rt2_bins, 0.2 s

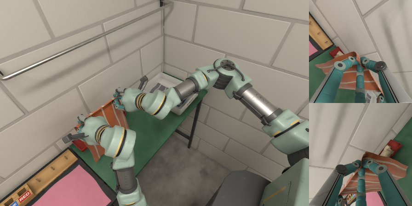R 702 -70 1154, 93 1 -38, -38 0 -93, 0, tips 0 -5 148, 6 7 148, -6 6 145. L 701 101 1153, 93 1 -38, 38 0 93, 0, tips 0 6 148, 6 -5 147, -7 -6 148. Base. Camera 260 215 1625, 45 -53 -72, -78 -62 -3

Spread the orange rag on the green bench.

0 138 126 126 128 128 128 226 128 128 128 128 128 128 128 128 128 139 126 126 128 128 128 222 128 128 128 128 128 128 128 128 128 128 128 128
